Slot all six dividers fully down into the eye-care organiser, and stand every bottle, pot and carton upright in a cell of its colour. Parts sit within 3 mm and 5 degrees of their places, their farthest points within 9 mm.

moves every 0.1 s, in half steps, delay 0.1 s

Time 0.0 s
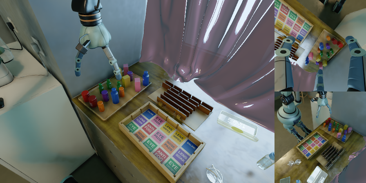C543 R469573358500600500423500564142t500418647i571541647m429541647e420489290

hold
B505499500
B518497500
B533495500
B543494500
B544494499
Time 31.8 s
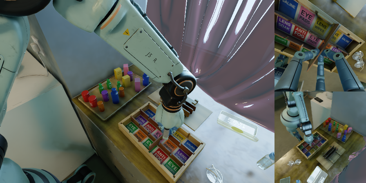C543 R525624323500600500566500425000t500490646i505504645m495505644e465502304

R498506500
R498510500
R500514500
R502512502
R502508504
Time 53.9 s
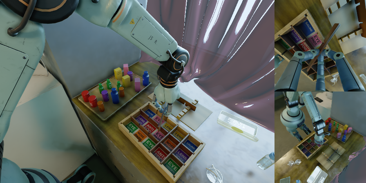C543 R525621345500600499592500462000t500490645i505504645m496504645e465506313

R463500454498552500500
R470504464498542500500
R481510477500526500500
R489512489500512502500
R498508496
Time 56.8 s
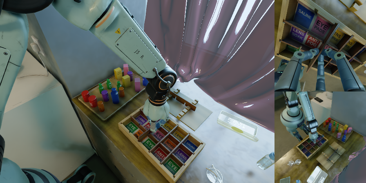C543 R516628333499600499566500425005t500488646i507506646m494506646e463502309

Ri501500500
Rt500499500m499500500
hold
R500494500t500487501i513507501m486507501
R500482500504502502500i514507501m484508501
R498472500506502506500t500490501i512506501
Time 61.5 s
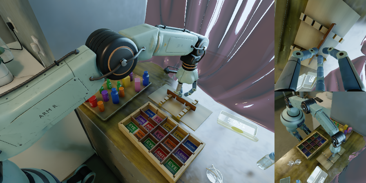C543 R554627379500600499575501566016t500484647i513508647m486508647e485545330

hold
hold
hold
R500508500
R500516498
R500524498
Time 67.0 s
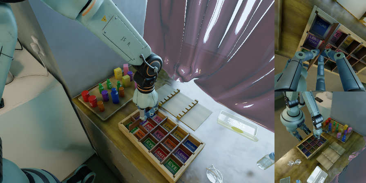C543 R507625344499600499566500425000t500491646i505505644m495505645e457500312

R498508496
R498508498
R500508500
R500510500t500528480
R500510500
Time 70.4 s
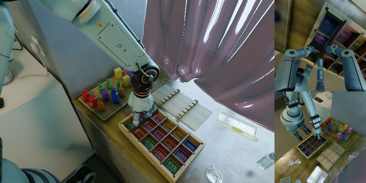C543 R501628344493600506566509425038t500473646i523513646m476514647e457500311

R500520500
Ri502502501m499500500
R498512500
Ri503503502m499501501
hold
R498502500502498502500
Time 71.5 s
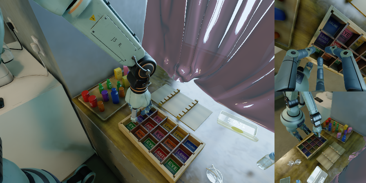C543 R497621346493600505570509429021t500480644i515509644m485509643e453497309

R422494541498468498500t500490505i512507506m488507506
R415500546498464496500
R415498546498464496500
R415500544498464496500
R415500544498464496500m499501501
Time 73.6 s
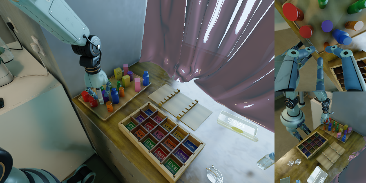C543 R459620367500600500597500476034t500475647i521512646m478513647e436492314

R536504496500518500500
R522510499500510500500
R508514499500504500500
R502510500
hold
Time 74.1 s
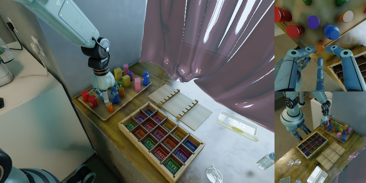C543 R465622366499600500594500466034t500475647i521512646m478513647e439494315

hold
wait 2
R500508500
R500518500
R500528500
R500530500t500505500i496498500m505497500
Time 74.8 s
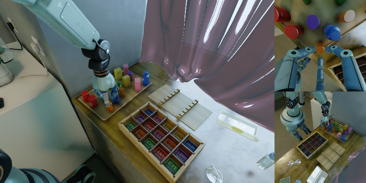C543 R465624366500600500594500466034t500475647i521512646m478513647e440495317

R500524500
R500514500t500505500i496498500m505497500
Rt500505500i496498500m505497500
Rt500505500i496497500m502498500
Rt500503499i497498499m504498498
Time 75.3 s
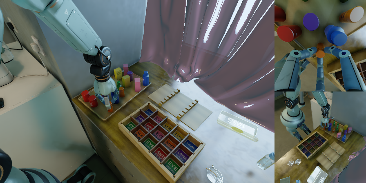C543 R465629366500600500594500466023t500481647i518511647m483510647e442497320

Rt500505497i493496496m508495495
R500500500t500506496m509495495
R500488498i493496496
R502470498m507496497
R509446491498496500500t500505498
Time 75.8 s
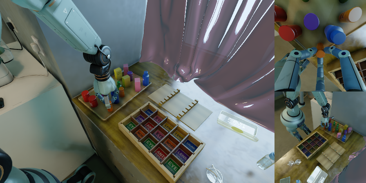C543 R465627366500600500594500466022t500482646i517510646m484509646e441496319

R517432481498492500500
R532444466500486500500
R547466451500480500500t500506498i492495497m508495496
R560486438498476500500t500507497i491495496m509495495
R568496432498472500500
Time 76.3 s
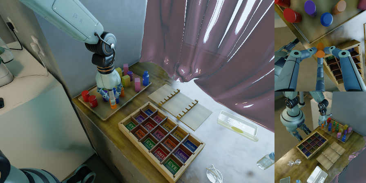C543 R474614357500600500598500478022t500481646i517510646m484509646e438490308

R568500430500470500500t500508496i490495495m510494495
R568500428500470500500
R568500430498472498500
R564502434498472498500t500508497i490494495
R554506442498476500500
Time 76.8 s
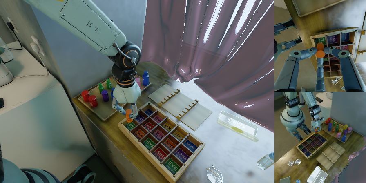C543 R492614338499600500600501505021t500482646i517510646m484509646e442490303

R541512455500482500500
R524516474500488498500
R511516489
R504510496t500505498i493496497m507496497
hold
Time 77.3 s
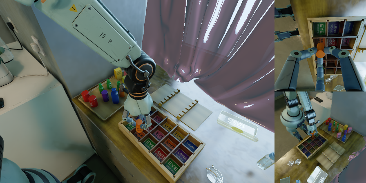C543 R500617330499600500599501517021t500482646i517510646m484509646e447492303

hold
hold
hold
R500510500
R498522500
R498532500
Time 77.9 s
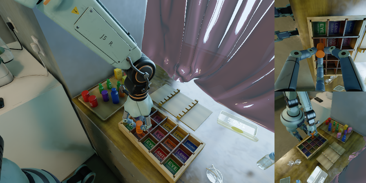C543 R500619330499600499599501517022t500481646i517510646m484509646e448492303

R500538500
R500536500
R500528500t500504498i495497498m505497498
R500518500t500501499i498499499m502499499
R500512500t500499500i501501500m499501500
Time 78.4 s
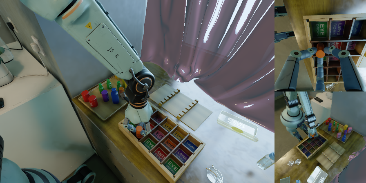C543 R500628330499600499599501517022t500481646i517510646m484509646e453496306

Rt500497500i503502500m497502500
Rt500497500
hold
Rm498501500
R500498500t500498500i501501500m497501500
R500484500t500498500m498501500
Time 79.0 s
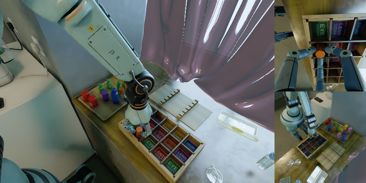C543 R500629330500600499599501517030t500477646i520512646m480511646e454496307

R500468502
R498444504i501500500
R495426512
R488442531
R481468553
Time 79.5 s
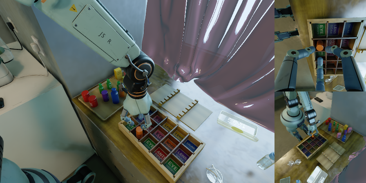C543 R499615332500600500599500517033t500476646i521512646m479512647e447492303

R475488576
R470496590
R466500594
R466502596
R464500600
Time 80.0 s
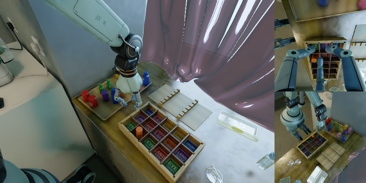C543 R492613354500600499599500517033t500476646i521512646m479512647e445493308

R464500598
R466500596
R466502596
R468508590
R473516580
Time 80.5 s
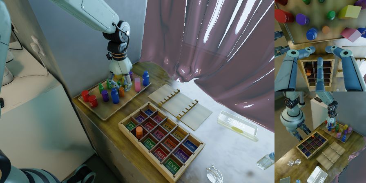C543 R482613381500600499599500517033t500476646i521512646m479512647e445499320

R481530555
R488542535
R495534516
R498522504
R500510500
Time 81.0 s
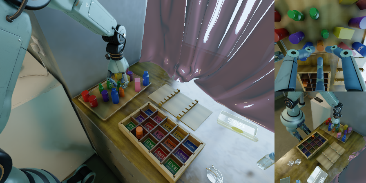C543 R478621392500600499599500517033t500476646i521512646m479512647e447506330

R500504500500498500500
hold
hold
hold
R500508500
R502518500
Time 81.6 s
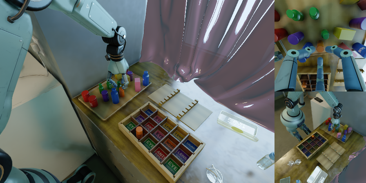C543 R478622392500600499598500518033t500476646i521512646m479512647e447507331

R502528500
R500530500t500504500i496498500m504498500
R500524500
R500514500t500504500m504498500
Rt500504500i496498500m504498500
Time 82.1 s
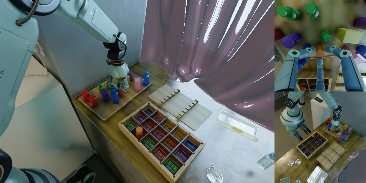C543 R478628392500600499598501518027t500479646i519511646m481511647e448510334

Rt500504500i496498500m504498500
Rt500501500i499500500m501499500
Rt500503498i496497497m505497497
R500498500t500507497i492495496m509495495
R500486500t500509496i489494494m511494494
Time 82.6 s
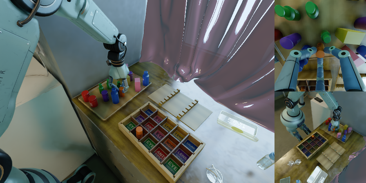C543 R478629392500600499598500518022t500481646i517510646m484509647e448510334

R502468498i490494495
R507446488
R516434475
R531450454500498500500
R544476437500494500500
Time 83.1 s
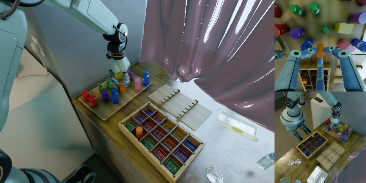C543 R481617388500600499598500518021t500481646i517510646m484509646e447504328

R553492424500494500500
R559498416500494500500
R559500412498494500500
R560502412498494500500
R559500416500494500500
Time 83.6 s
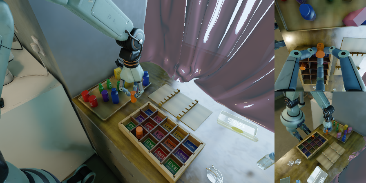C543 R498615364499600500597501524021t500481646i517510646m484509646e450498316

R560500412
R559500414498496500500
R559500414498494498500
R559500414498494498500
R559500414498494500500
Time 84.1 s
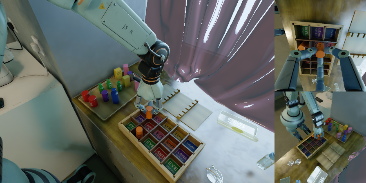C543 R513615342499600500596501528021t500481646i517510646m484509646e454497309

R559502416500494500500
R557502418500494498500
R548500431498496498500
R535504448498498500500
R524510466498498500500
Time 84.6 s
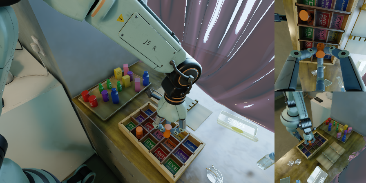C543 R527615321499600500594501533021t500481646i517510646m484509646e461499303

R511512483
R504508496
hold
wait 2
Rm509494495
hold
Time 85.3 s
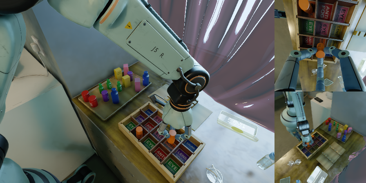C543 R530617318499600499594501534021t500481646i517510646m484509646e464500302

hold
R500512500
R498524498
R498534498
R500538500
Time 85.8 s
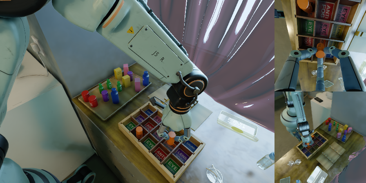C543 R529621318499600499594501534021t500481646i516510646m484509646e466501302

R500536500
R500528500t500506497i493495497m507495497
R500518500t500502499i498498499m502498499
R500510502t500499500i501501500m499501500
R500504502t500497500i503502500m497502500
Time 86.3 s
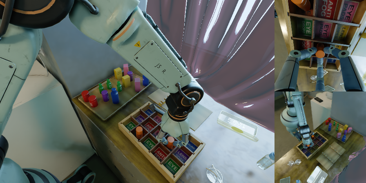C543 R529628318499600499594501534023t500481646i517510646m484509646e470505304

R500502500
hold
Rt500499500m499501500
R500498500t500499500m499501500
R500484500m499501500
R500466502t500501500m501500500
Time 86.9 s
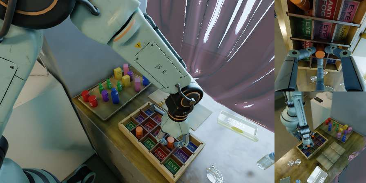C543 R529628318499600499594501534029t500477646i520511646m481511646e469504304

R497440512t500500501m500500501
R494424528
R489436553t500499500m499500500
R487458575
R484480591
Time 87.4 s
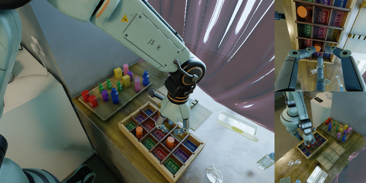C543 R528614324499600499594501534030t500477647i520511646m480511647e462499303

R482494601502498500500
R483500603
R481500605
R481500603
R481500603
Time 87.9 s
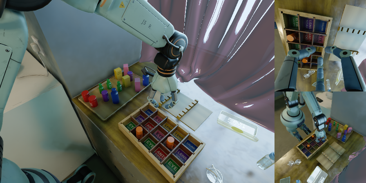C543 R523611351500600499594501534030t500477647i520511646m480511647e461503313

R481502603
R481502603
R481500605
R481500603
R481500603
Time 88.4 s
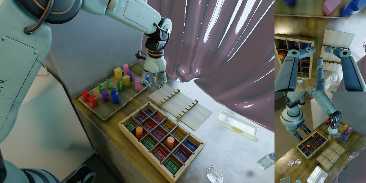C543 R518611380499600499594501534030t500477647i520511646m480511647e462511326

R483500603
R482502601
R482502593
R487502571
R491506551
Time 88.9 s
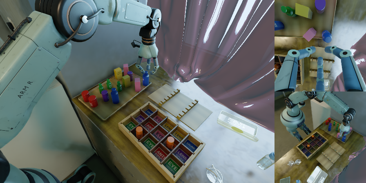C543 R512611409499600499594501534030t500477647i520511646m480511647e462530342

R496512528
R499514510
R500508502
hold
R500500500
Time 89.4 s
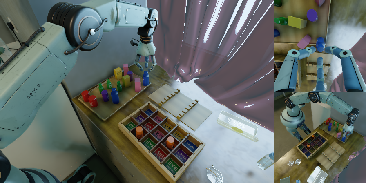C543 R511614415500600500594501534030t500477647i520511646m480511647e463534345

hold
hold
R500510500
R500520500
R500528502
R500530500t500505500i497498500m504498500
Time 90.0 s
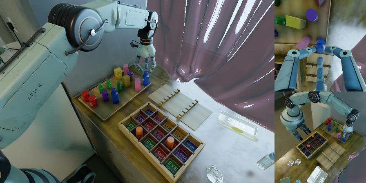C543 R511616415500600500594500534030t500477647i520511646m480511647e463535345

R500524500500500498500
R500514500t500505500i497498500m504498500
R500508500t500505500i497498500m504498500
Rt500505500i497498500m504498500
Rt500499500i496498500m500499500
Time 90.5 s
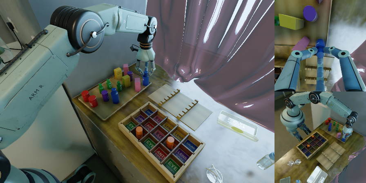C543 R511621415500600500594500534019t500484647i516509647m485509647e463536346

Rt500503499i497498499m504498498
R500498500t500507496i492496496m509495495
R500484500t500509496i491495495m511494495
R502466496m510494495
R505444486t500507497
R512430469m510494495
